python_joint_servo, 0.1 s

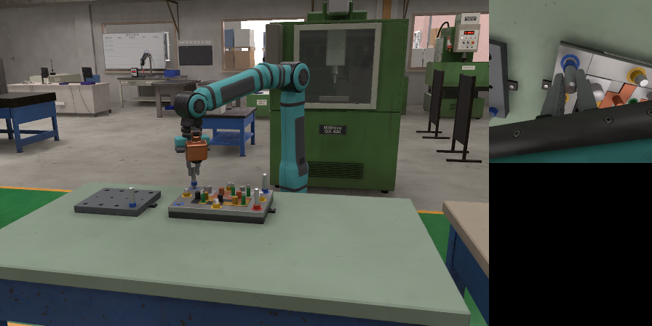R joints 21 -3 104 0 79 -59, 584 -203 947, 0 0 -100, -61 80 0, 16. Camera 1772 459 1331, -90 -36 -26, -37 93 -1
arm.servo_j([0.370, -0.054, 1.823, 0.002, 1.372, -1.022])
arm.gripper.move(0.016)

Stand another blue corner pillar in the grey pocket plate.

arm.servo_j([0.370, -0.052, 1.834, 0.002, 1.360, -1.021])
arm.gripper.move(0.013)
